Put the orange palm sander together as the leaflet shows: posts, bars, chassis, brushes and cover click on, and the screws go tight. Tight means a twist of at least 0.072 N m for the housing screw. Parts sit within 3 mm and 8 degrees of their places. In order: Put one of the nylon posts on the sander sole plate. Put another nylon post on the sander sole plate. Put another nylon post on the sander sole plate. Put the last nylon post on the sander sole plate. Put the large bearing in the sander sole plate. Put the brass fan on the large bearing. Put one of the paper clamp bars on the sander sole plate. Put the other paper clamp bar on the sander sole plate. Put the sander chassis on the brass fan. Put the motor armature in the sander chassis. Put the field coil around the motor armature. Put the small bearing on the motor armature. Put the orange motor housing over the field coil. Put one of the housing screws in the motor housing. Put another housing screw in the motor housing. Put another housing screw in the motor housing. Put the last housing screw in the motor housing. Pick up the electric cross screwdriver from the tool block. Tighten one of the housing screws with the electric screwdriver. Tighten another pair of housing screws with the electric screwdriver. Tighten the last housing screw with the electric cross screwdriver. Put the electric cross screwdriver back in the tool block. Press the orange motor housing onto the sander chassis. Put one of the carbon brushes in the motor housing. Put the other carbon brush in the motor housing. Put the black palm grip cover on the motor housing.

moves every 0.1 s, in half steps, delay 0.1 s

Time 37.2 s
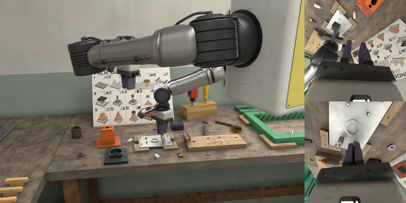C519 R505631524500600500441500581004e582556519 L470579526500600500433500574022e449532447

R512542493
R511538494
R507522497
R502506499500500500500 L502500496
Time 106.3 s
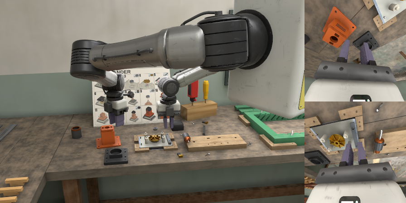C519 R512622520500600500600500510015e587547537 L457614512500600500569500428032e452533439

B500500499
B500500490
B500500473
B500500455
B500500443
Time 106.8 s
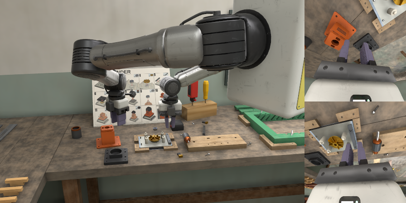C519 R517622523500600500600500504015e595547537 L461614519500600500566500424032e454533448

B500500438
B500500441
B500500449
B500500464
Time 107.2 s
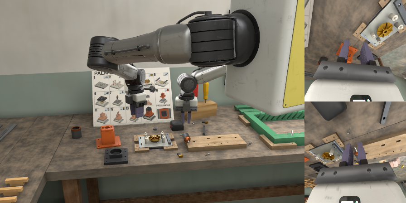C519 R540622535500600500599500485015e616547533 L484614541500600500550500413032e461533471

B500500483
hold
hold
hold
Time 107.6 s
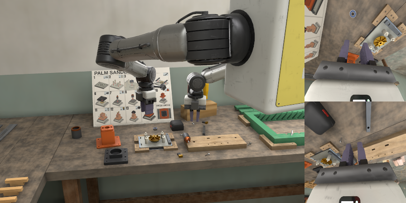C519 R543622536500600500598500482015e619547532 L488614544500600500547500412032e463533475

hold
hold
hold
R519496492 L524504501500494500500
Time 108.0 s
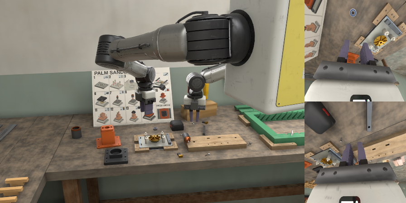C519 R543622536500600500598500482015e619547532 L487614544500600500547500412032e463533475

R546492483 L552508501500488500494
R578488475 L589510502500478500500
R596484466 L613510503500468500500e546506537
R608482461 L627506505500460500500e558502546
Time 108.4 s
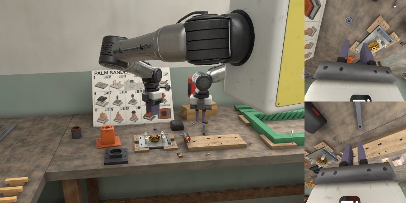C519 R554620532500600500598500482015e634545535 L501616545500600500558500418026e469534480

R611482459 L630504505500456500500
R608482459e601478498 L629504503500452500500
R599484463e592476492 L629508503500450500500
R575488472 L627514505500450500500
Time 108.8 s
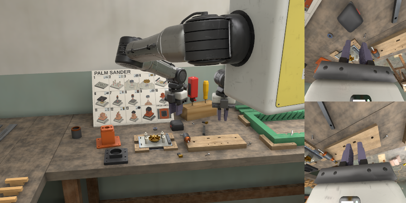C519 R578616524500600500598500482015e656541535 L529617546500600500581500442026e484536490

R550492482 L623526503500450500500
R522496490 L601550500500454500500
L574568502500462500500e578550511
L540566501500476500500e557542503
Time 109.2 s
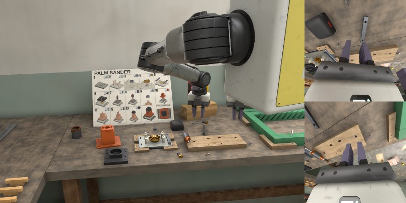C519 R587614520500600500598500482015e662540534 L553625547500600500596500474026e503546495

L513550500
R498500501 L498528501502498499500
L497510500
hold
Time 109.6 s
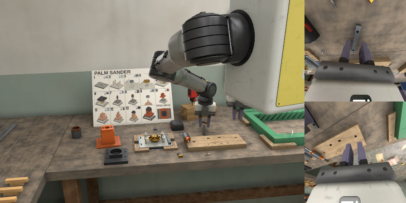C519 R587614520500600500598500482015e662540534 L556634547500600500598500481026e507550494

hold
L500510500
L498522501
L500526500
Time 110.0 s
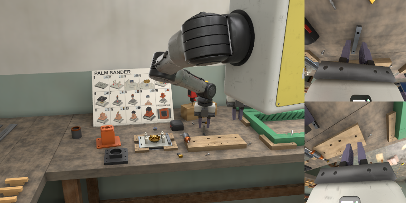C519 R587614520500600500598500482015e662540534 L556636547500600500598500481026e507552494

L502520499
L500512500
L498508501500500500474
hold
